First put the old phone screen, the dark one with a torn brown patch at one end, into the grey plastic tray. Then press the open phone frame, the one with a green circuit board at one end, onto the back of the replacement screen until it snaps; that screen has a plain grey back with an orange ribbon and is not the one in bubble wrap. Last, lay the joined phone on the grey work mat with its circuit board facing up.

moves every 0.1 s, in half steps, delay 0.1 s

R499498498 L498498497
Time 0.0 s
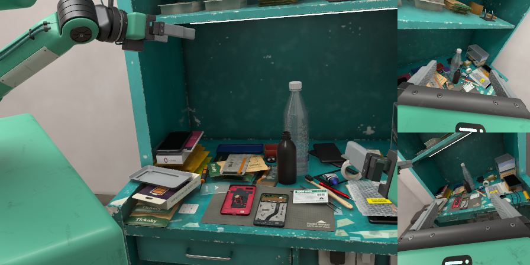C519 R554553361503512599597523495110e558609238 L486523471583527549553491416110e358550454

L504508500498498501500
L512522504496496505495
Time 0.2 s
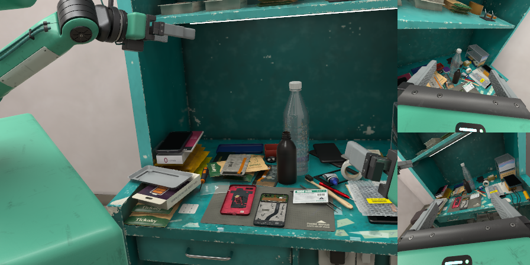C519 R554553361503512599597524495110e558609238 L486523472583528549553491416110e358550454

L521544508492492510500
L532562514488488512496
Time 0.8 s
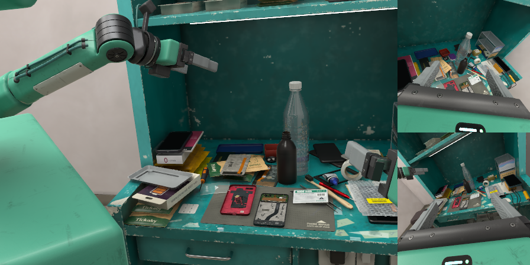C519 R554553361503512599597524495110e558609238 L497545477571546554565488425097e371552462

L545592520484482519500
L544592518484482519496
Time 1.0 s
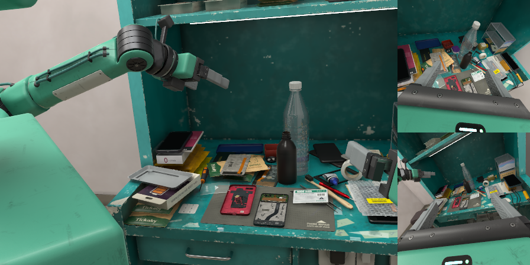C519 R554552361503512599597524495110e558609237 L502556479564555555570488430093e378555465

L544592518481482519500e577524523
L544594518481482519495
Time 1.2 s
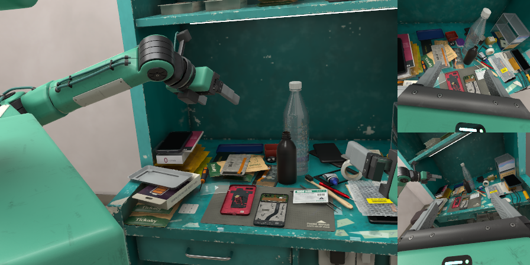C519 R554553361503512599597524495110e558609237 L507566482555563555576489436089e387558469

L544590518484482519500
L544592518484484519496
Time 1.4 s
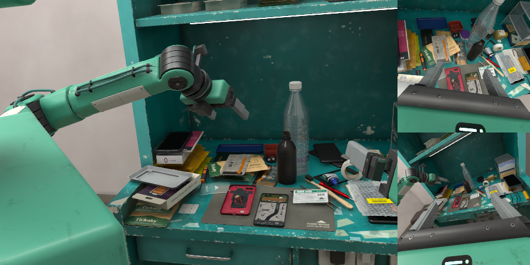C519 R554552361503512599597524495110e558609237 L512577484547570554581490442084e396560471

L543592516483484518500
L543590516483482518497
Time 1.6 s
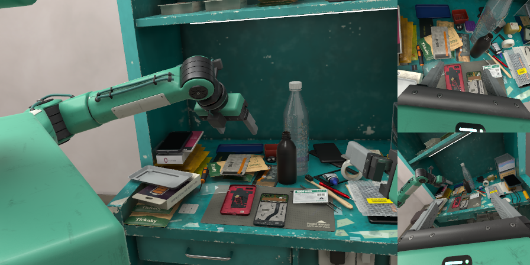C519 R554553361503512599597524495110e558609237 L517588486538577551585493448080e404564472

L540584516484484517500
L536574513486486515500
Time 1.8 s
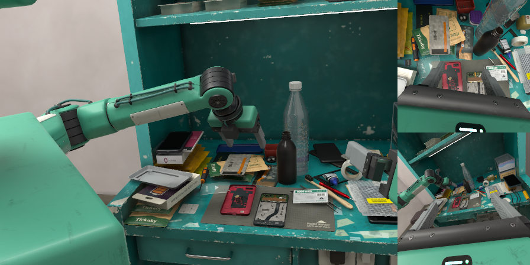C519 R554553361503512599597524495110e558609237 L522598488529583548589496454077e413568472

L527556510490490511500
L518538506492494507500
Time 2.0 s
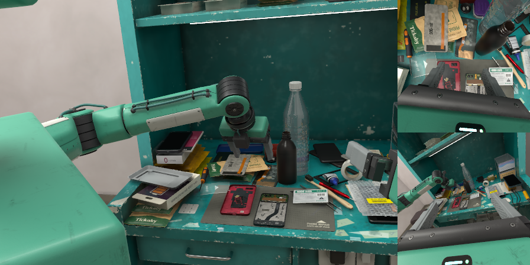C519 R554553361503512599597524495110e558609237 L526606490522587545591499459077e420571472

R496498498 L509520504496496505500
hold
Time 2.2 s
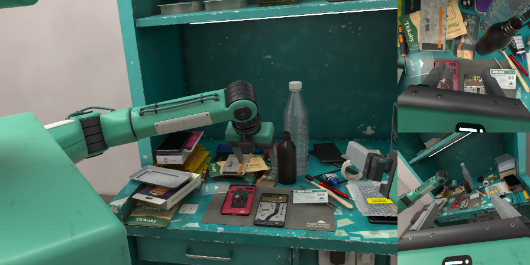C519 R554552361503512599597524495110e558609237 L528610490519588543592500461077e424573471

hold
hold
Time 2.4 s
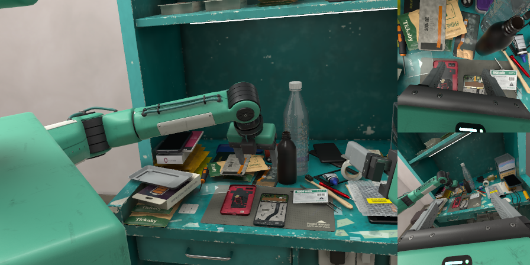C519 R554553361503512599597524495110e558609237 L528610490518588543592500461077e425573471

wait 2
L498496497
hold
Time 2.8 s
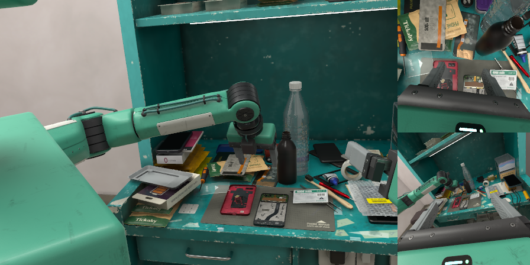C519 R554553361503512599597524495110e558609237 L528610490518588543592500461077e425573471

hold
L500498500502500499500
L500508504505500497500
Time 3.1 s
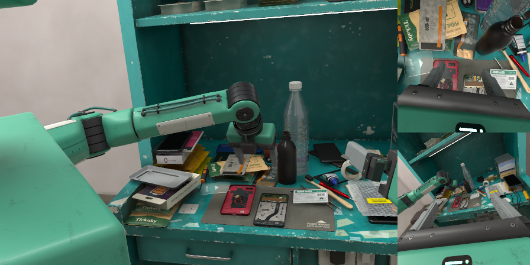C519 R554553361503512599597524495110e558609237 L528610490518588543592500461077e425573471

L503522510511502496500e496504500
L507538519518504491500
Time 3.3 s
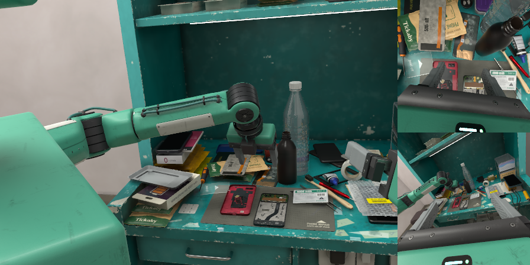C519 R554553361503512599597524495110e558609237 L528611491519587545592500461077e425573471

L511546526523504488500
L511550526524504490500
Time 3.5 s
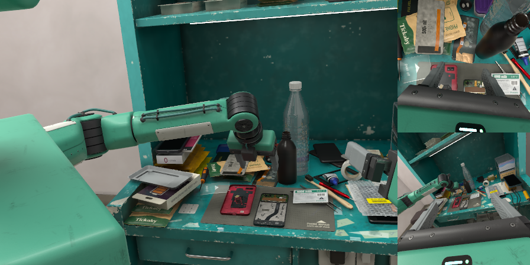C519 R554553361503512599597524495110e558609237 L529615493522584550591500459077e424574471

L510546524523504491500
L509536523516506492500
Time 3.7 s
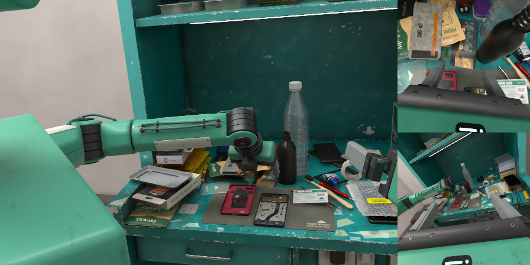C519 R554552361503512599597524495110e558609238 L530621496526578557591500458077e423577470

L507528519509508495500
L507516519503506498500
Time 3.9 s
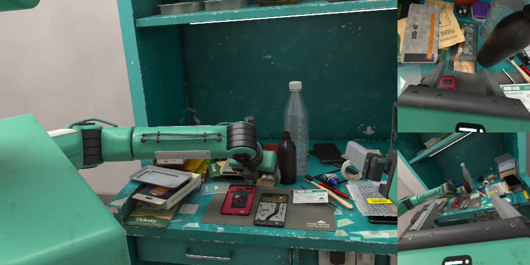C519 R554553361503512599597524495110e558609238 L532626499530573561590500456077e422579470

L508508516502504499500
L508502514
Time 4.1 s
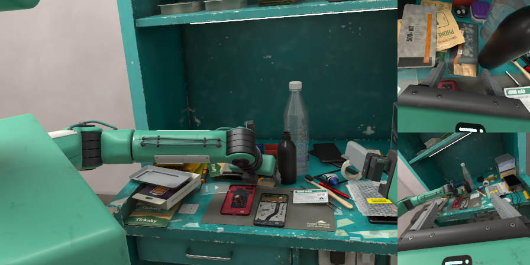C519 R554553361503512599597524495110e558609237 L532628501532572562589500454077e422580470

L504502511
L502502508
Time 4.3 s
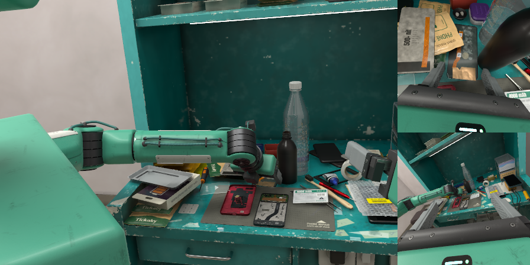C519 R554552361503512599597524495110e558609237 L533628503532572562588500453077e422580470

hold
L497502499499492498500
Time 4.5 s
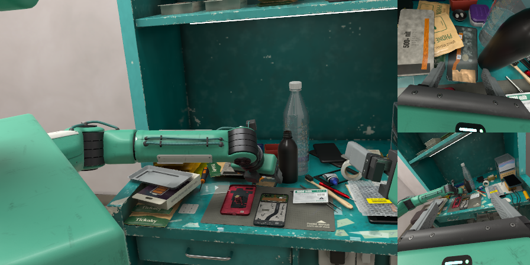C519 R554553361503512599597524495110e558609237 L534628504532572562588500453077e423580470

L495504496499482498500
L497506495
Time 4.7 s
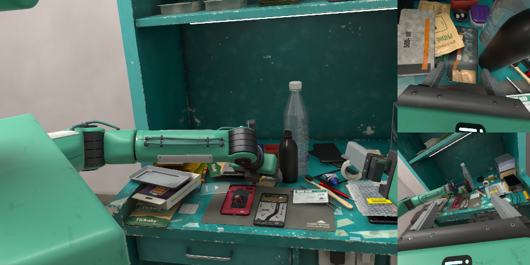C519 R554553361503512599597524495110e558609237 L534629504531572563590500455077e423580469

L500504496500496500500
hold
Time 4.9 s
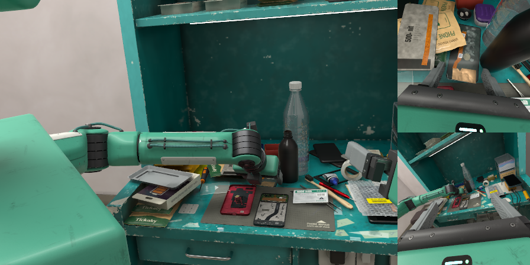C519 R554553361503512599597524495110e558609238 L533630503528572564592500460077e425581469

hold
L499500498499500498486
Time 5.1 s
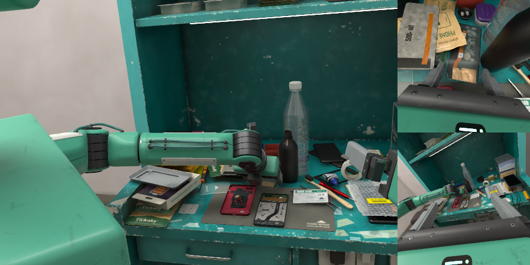C519 R554552361503512599597524495110e558609238 L533630503527572564592500461077e425581469

hold
hold
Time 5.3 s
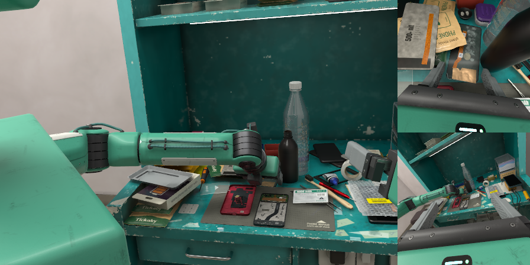C519 R554553361503512599597524495110e558609238 L533630503527572564592500461076e425581469

hold
hold
L501500497498500501494
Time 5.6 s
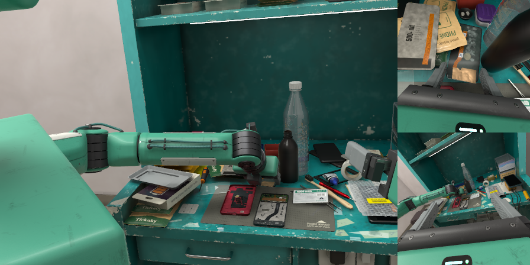C519 R554553361503512599597524495110e558609237 L533630503527572564592500461068e425581469

hold
hold
